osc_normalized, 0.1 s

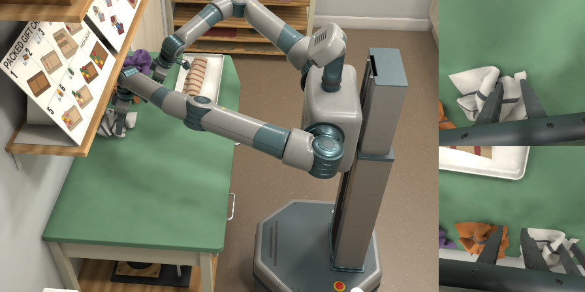R 748 -256 870, 46 0 -89, 0 100 0, 37. L 833 -80 824, 25 0 -97, 0 100 0, 36. Base. Camera 257 1427 2195, 9 -72 -69, -99 -11 -2

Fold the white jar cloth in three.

[0.000, 0.000, 0.000, 0.000, 0.000, 0.000, 0.43, 0.001, -0.001, -0.008, 0.000, 0.000, 0.000, 0.44, 0.000, 0.000, 0.000]
